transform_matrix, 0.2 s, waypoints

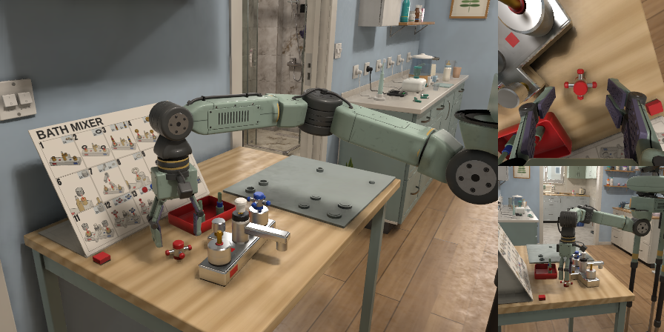R 801 198 61, 0 0 -100, 67 74 0, 76. Base. Camera 366 866 495, 35 -87 -34, -93 -38 0
matrix: -0.742 0.671 0.002 0.801 0.671 0.742 0.003 0.198 0.001 0.004 -1.000 0.061; gripper: 0.076
base: 0.000 0.000 0.000

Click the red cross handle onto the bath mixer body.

matrix: -0.741 0.672 0.001 0.802 0.672 0.741 0.004 0.197 0.002 0.004 -1.000 0.042
